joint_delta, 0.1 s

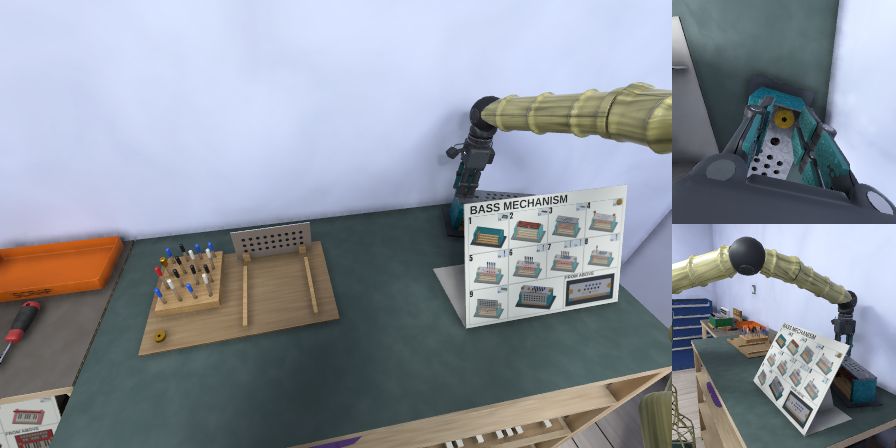R joints 113 41 41 67 -59 -69 -65, 909 -473 137, 0 0 -100, 97 -22 0, 34. Torso joints 687. Base. Head -5 41. Camera 135 -8 694, 75 -7 -65, -9 -100 0

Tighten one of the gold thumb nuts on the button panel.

R499498500500501500502500 B500500500
